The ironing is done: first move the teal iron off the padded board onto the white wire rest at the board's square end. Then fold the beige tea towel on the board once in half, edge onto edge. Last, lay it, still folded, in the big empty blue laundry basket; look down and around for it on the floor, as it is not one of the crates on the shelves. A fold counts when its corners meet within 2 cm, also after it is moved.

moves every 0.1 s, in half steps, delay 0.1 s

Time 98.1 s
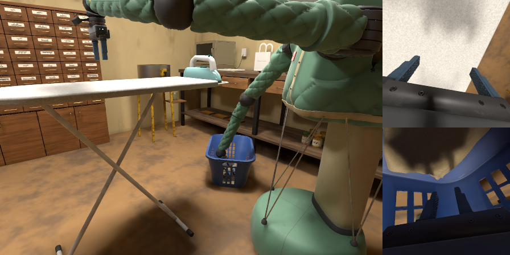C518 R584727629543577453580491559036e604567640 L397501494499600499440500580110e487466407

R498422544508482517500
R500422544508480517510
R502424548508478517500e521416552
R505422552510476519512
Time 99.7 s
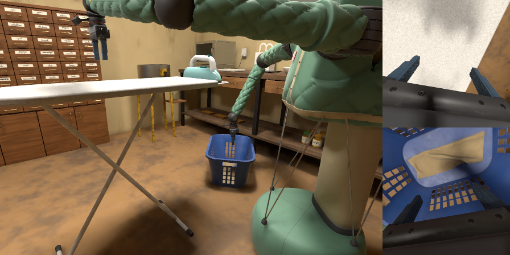C518 R589668669505600497527502596110e642500674 L397501494499600499440500580110e487466407

R503480512503494506500
hold
hold
hold
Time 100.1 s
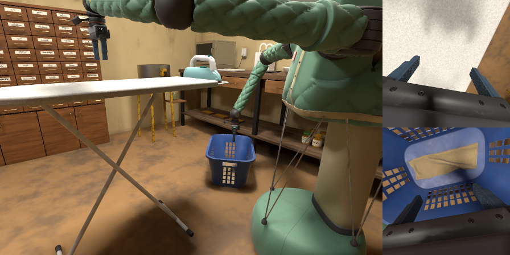C518 R590663673500600499521501598110e646495674 L397501494499600499440500580110e487466407

hold
hold
hold
R502498498
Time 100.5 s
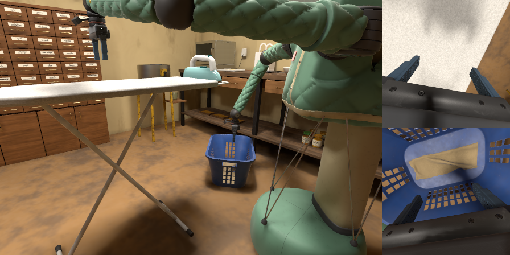C518 R590663673500600499521501598110e646495674 L397501494499600499440500580110e487466407

hold
hold
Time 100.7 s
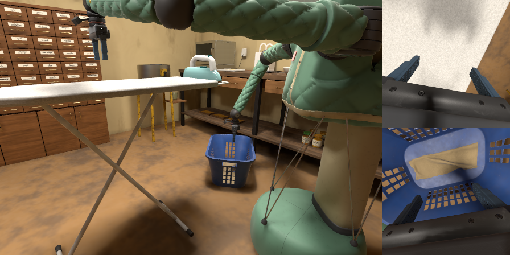C518 R590663673500600499521501598110e646495674 L397501494499600499440500580110e487466407

hold
hold
hold
R500496498
done
